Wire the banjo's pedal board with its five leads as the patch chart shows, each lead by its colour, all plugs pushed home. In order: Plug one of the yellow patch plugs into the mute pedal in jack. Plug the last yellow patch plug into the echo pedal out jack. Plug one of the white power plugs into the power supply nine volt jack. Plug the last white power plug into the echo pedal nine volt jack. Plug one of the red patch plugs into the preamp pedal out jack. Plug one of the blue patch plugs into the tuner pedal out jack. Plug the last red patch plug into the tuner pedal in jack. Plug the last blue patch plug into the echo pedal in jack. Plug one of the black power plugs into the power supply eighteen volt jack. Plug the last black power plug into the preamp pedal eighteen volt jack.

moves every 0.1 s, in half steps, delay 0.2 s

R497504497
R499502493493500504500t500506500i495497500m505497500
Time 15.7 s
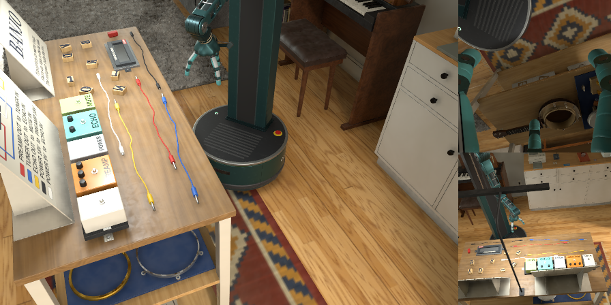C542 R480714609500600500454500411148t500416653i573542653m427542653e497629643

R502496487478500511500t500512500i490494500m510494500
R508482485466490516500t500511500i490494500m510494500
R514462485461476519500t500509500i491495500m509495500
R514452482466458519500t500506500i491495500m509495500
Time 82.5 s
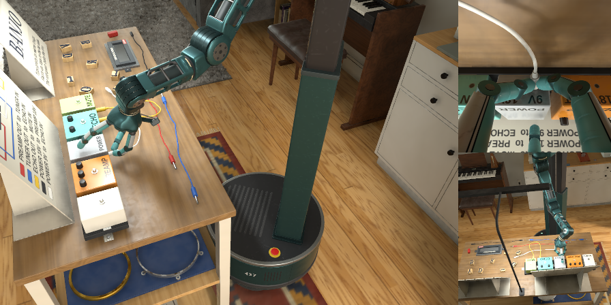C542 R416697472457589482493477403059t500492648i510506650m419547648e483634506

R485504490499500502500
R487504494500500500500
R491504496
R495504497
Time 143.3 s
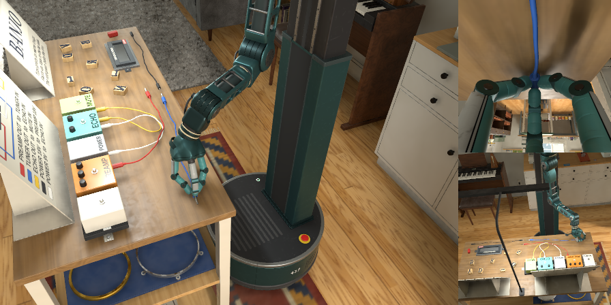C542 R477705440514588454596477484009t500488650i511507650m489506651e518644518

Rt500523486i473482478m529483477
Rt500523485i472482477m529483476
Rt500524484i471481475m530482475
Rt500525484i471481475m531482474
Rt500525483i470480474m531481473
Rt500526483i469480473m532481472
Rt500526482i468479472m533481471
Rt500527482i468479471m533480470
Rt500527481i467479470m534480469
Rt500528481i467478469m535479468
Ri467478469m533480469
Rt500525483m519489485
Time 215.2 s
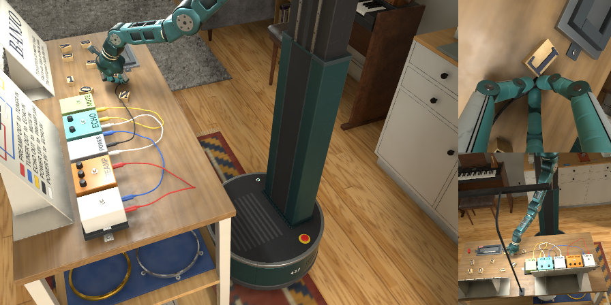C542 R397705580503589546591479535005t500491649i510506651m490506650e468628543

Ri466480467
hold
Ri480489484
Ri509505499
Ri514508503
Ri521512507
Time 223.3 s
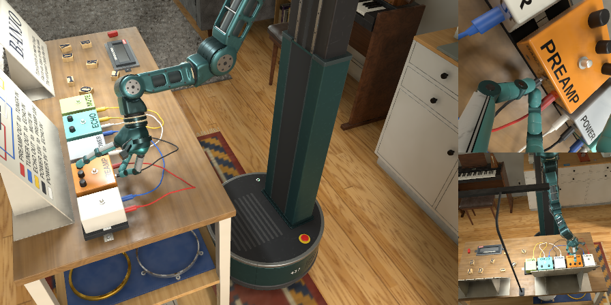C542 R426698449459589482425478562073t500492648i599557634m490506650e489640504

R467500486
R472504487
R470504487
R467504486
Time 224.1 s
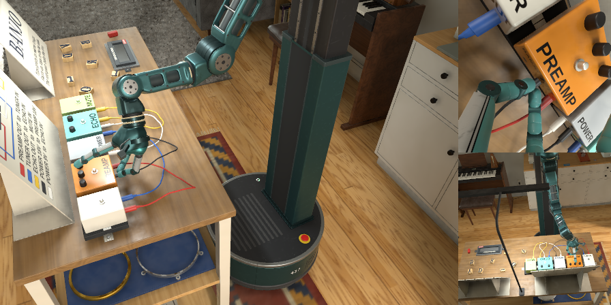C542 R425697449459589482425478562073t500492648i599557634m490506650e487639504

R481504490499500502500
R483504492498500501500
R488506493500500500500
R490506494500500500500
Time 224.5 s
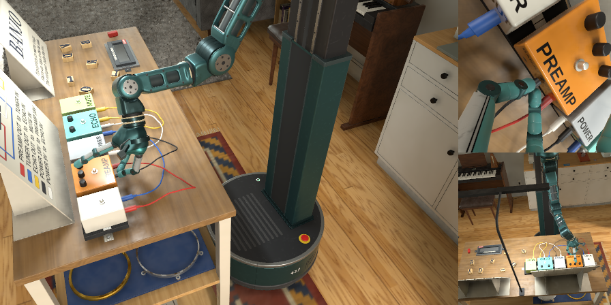C542 R425697449459590482425478562073t500492648i599557634m490506650e488639504

hold
hold
Rt500508494m520488485
Rt500485500m491505499
R490506494t500488497
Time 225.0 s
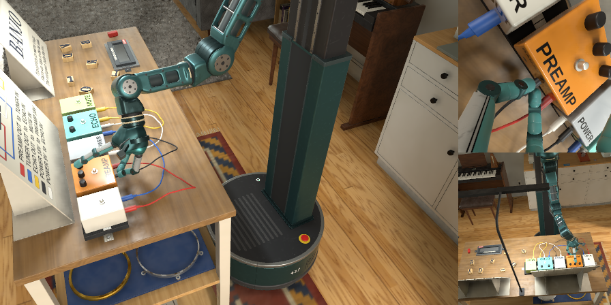C542 R425697449460590482425478562073t500492648i599557634m490506650e488639504

Rt500487497m491505498
Rt500496501m489507501
Rt500502503m486508502
Rt500505504m483510505
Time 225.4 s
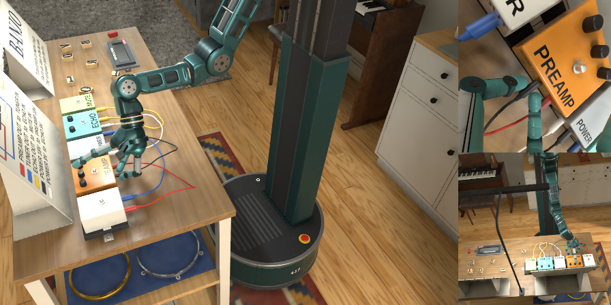C542 R424697448459590482425478562087t500478645i599557634m484509647e487639504

R496508501m487508505
Rt500503500m494503504
Rm501500504
Rm506497503
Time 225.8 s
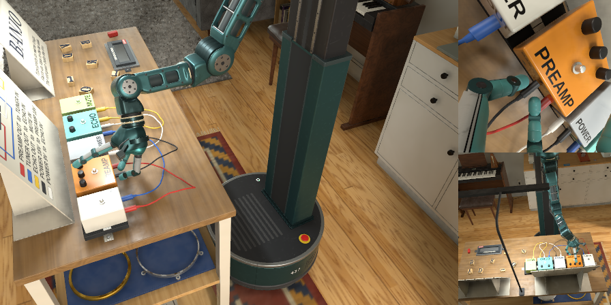C542 R425697448459589482425478562089t500483649i599557634m476514650e487639504

Rm509495501
R494506502t500482504i475485518m493504501
R498480509t500479504i467481518m486508500
R502452524i467481515
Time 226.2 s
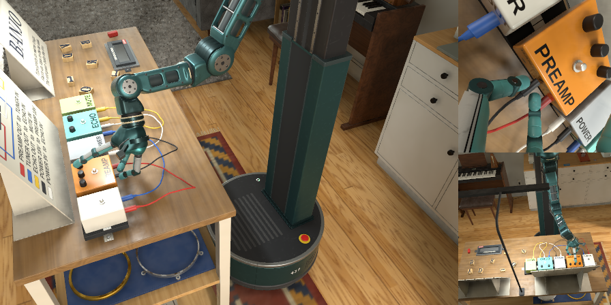C542 R425697449459590483425478562083t500480650i595555638m482510652e488639504

R502436555i481489505m491505500
R497436583499502498500i487493501
R488452604501512496500i489494500
R480468615502524491500i490494500
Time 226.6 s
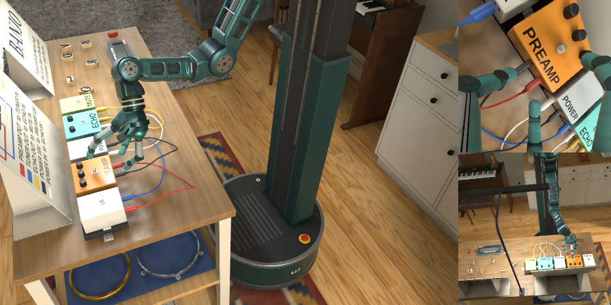C542 R425685459459590482425478563080t500463653i562536652m468518652e490642509

R475484620502534491500i489494500
R471494619500540494500i489494500
R471502621498542494500i489494500
R472506623498544492500i489494500
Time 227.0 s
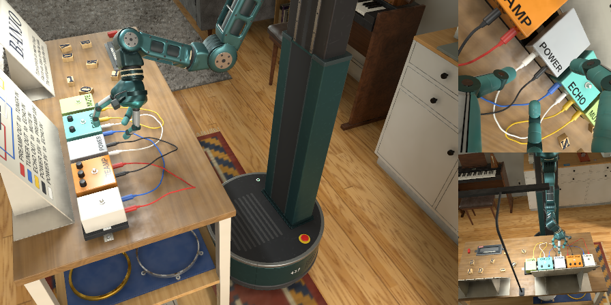C542 R421679483461591490439482577070t500463653i549528652m468519652e491644518

R470508623497542490500i490494500
R467512620499542488500i490494500
R465516619498540486500t500505499i496498500m506497499
R465518621497538482500t500499500m499500500
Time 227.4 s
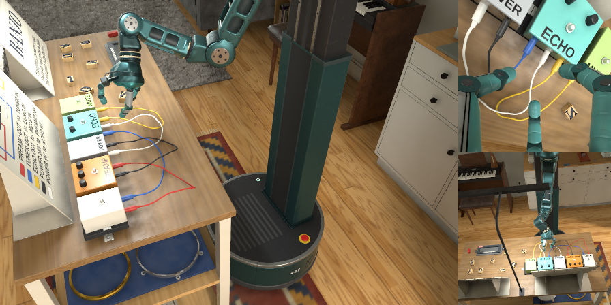C542 R416680509466594499463487592061t500463653i536521652m468519652e490644526

R467520620495536481500t500500499i499499500m501500500
R467522622494532477500t500497500i497499500m497502500
R472522615494526477500t500499500
R475522604494522479500m499501500
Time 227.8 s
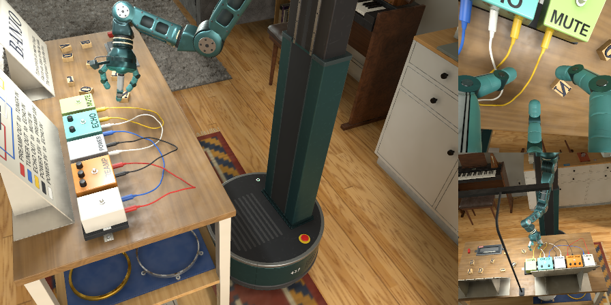C542 R410684534480598503487494599058t500463652i534520652m469518652e480639536

R481528579496514485500
R485528555498508492500
R491520527
R494510510
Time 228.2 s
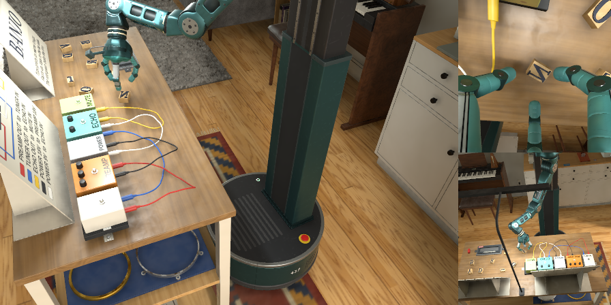C542 R407688551492600501497499600058t500463652i532519652m468519652e471630546

hold
hold
R496528499500502500500
R494552500500504500500
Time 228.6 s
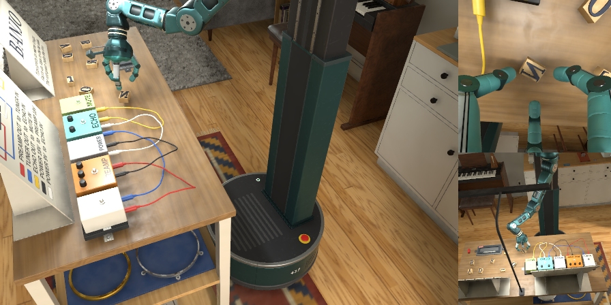C542 R407689553491600501498499600058t500463652i532519652m468519652e471630546

R494566502500506500500
R494564502
R496558499
R494546500
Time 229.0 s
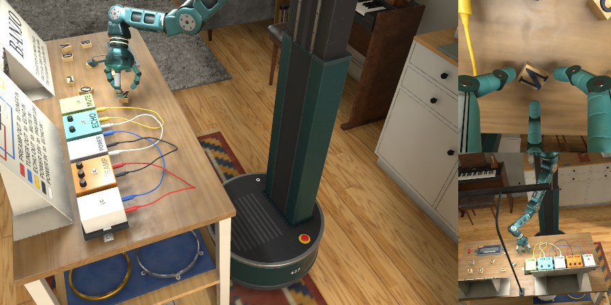C542 R407700553492600502501499600058t500463652i532519652m468519652e470629547

R492528500
hold
hold
Rt500502500i498499500m502499500
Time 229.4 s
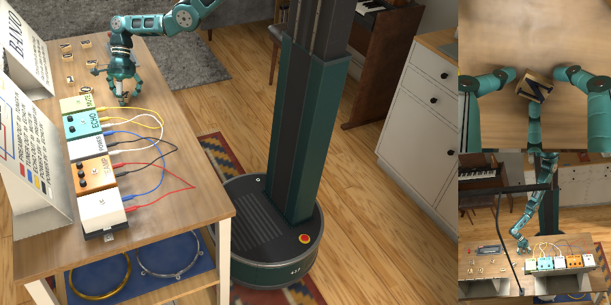C542 R407705553491600502501498600058t500463652i532519652m468519652e468627547

Rt500504500i496498500m504498500
Rt500504500i496498500
Rt500504500i496498500m503498500
Rt500504500i496498500m503498500
Rt500504500i496498500m503498500
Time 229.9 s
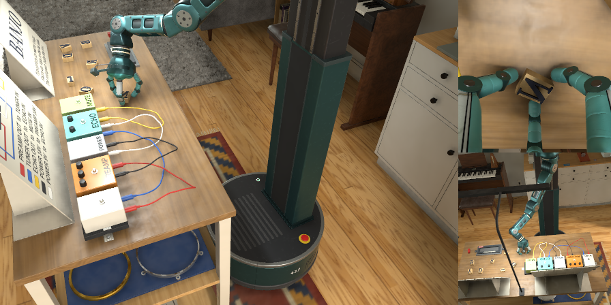C542 R407705553491600502501498600050t500467652i529516652m471517652e468627547

Rt500504500i496498500m503498500
Rt500504500i496498500m503498500
Rt500504500i496498500m503498500
Rt500504500i496498500m503498500
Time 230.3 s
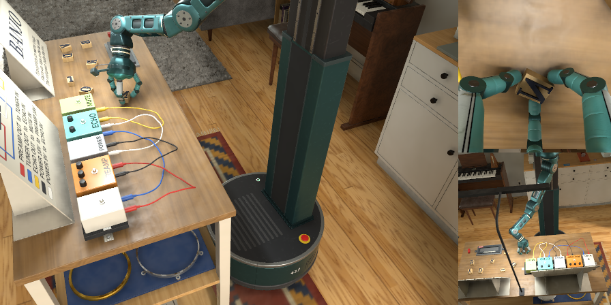C542 R407705553491600502501499600040t500472652i524514652m475515652e468627547

Rt500499500i499499500m500500501
Rt500503498i494497497m505497498
Rt500508497i489494495m511494496
Rt500511496i486492493m514492494
Rt500509497i487493494
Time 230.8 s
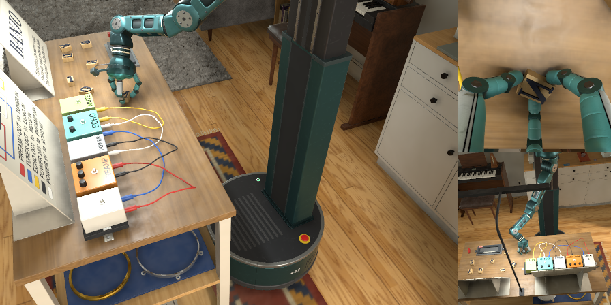C542 R407705553491600502501499600036t500474652i522513652m476514652e468627547

hold
hold
R493494504500514500500
R490484509500528500500
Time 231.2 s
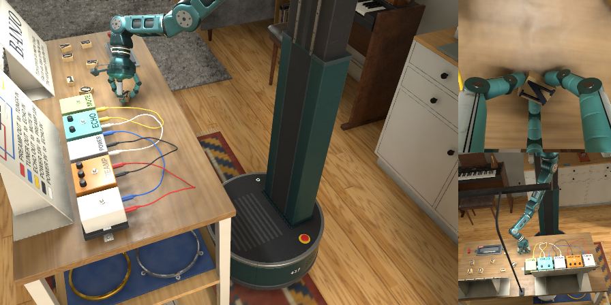C542 R407705553491600502501499600033t500477651i521512651m476514652e468627547

R490484511500542500500m514493494
R488490511500550500500
R488496511500556500500
R487500512500558500500
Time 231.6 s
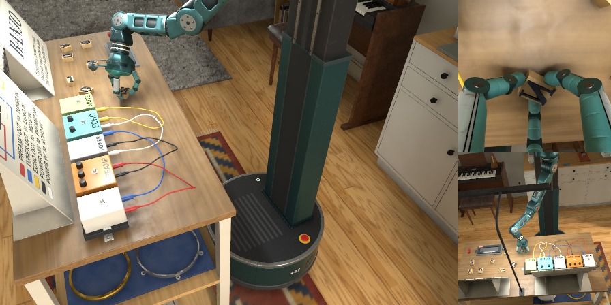C542 R406702554492600503522498597033t500477651i521512651m476514652e473632546

R488502511500556500500i487494495m514493494
R488502511500556500500i487494495m514493494
R488502511500556500500i487494495m514493494
R488504511500556500500i487495495m514493494
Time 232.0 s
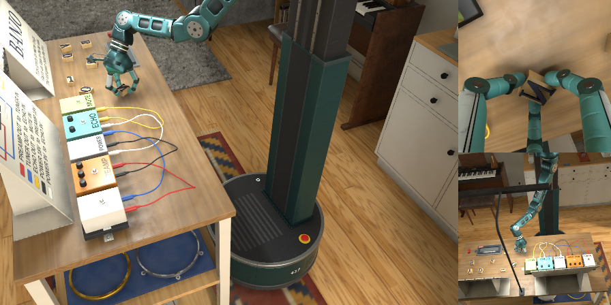C542 R404701557494600506559499581033t500477651i521512652m476514652e478635544

R488506511502556499500i487495495m514493494
R488508511502556499500i487495495m514494494
R487506512501556502500i487495495m514494494
R488510511501556502500i487495495m514494494
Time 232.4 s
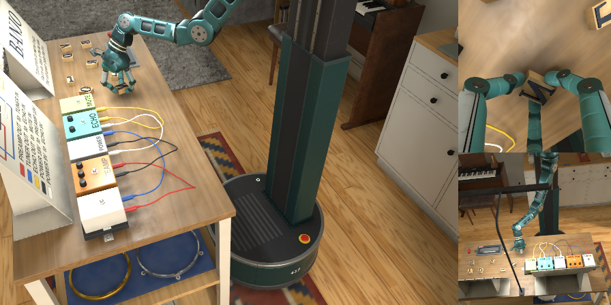C542 R403701559498600508586498551033t500477651i521512652m476514652e479637542

R488512511500558500500i487495495m514494494
R488516511500556500500i486495495m514494494
R488520511500542500500t500506498i486495495m514494494
R489526507502528499500i486495494m514494494
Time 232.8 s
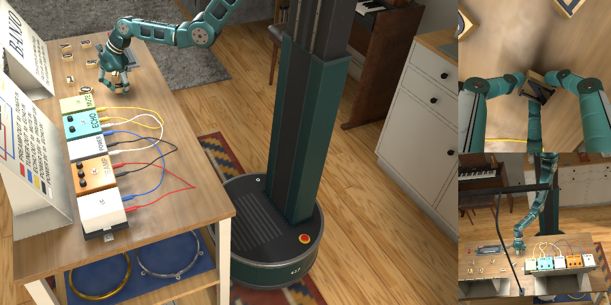C542 R401702562501600508599498513033t500477651i521512652m477514652e479637540

R491520504i486496494m514494494
R494512502500504500500i486496494m514494494
Ri486496494m514494494
Ri486496494m515494494
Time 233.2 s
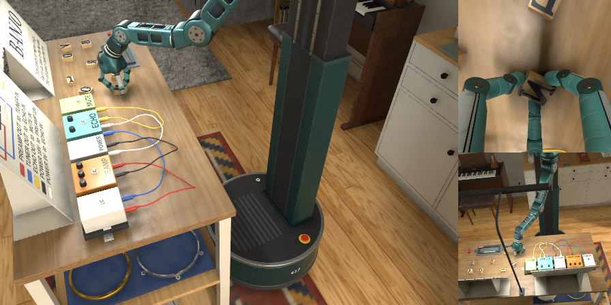C542 R400705563502600509600498496033t500477651i521512652m477514652e477636540

Rt500505498i490497496m511496496
Rt500502500i496499499m504499499
Rt500499500i501500500m499500500
Rt500499500
Rt500498500i501501500m499501500
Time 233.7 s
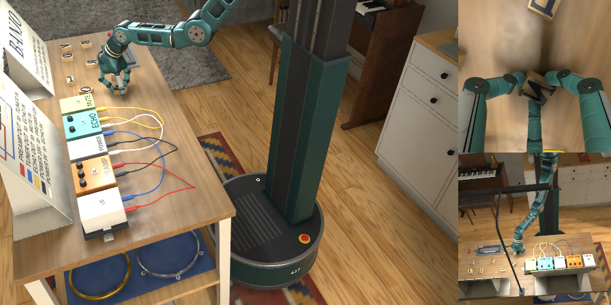C542 R400705564502600508600498496034t500476652i522512652m476514652e477636540

Rt500497500i502501500m498501500
Rt500493500i506503500m495503500
Rt500489501i510506500m491505500
Rt500490501m494504500
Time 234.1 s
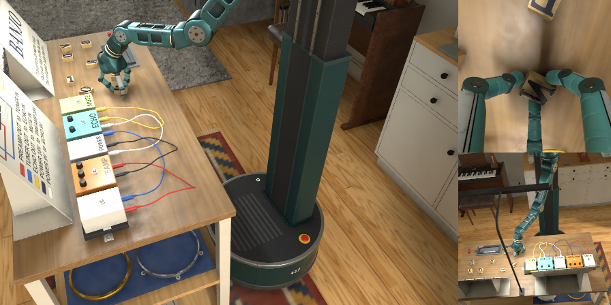C542 R400705563502600508600498496040t500473652i524514652m474515652e477636540

hold
Rt500497500
hold
hold
